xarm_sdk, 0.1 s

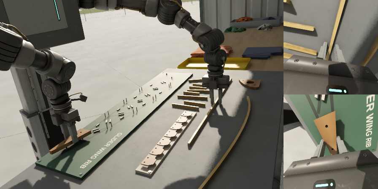R 306 -66 46, 0 0 -100, 98 18 0, 37. L 540 546 14, 0 0 -100, 95 30 0, 24. Base. Camera 1123 -373 498, -72 60 -36, 67 73 -13
right.set_servo_cartesian([305.9, -66.3, 45.6, 179.8, -0.2, 100.5])
right.set_gripper_position(286)
left.set_servo_cartesian([539.8, 545.8, 14.3, 179.9, 0.1, 107.6])
left.set_gripper_position(187)
base.move(0.0, 0.0, 0.0)

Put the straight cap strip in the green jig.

right.set_servo_cartesian([305.1, -66.4, 39.5, 179.8, -0.2, 100.5])
right.set_gripper_position(0)
left.set_servo_cartesian([539.5, 546.3, 14.2, 180.0, 0.1, 107.6])
left.set_gripper_position(2)
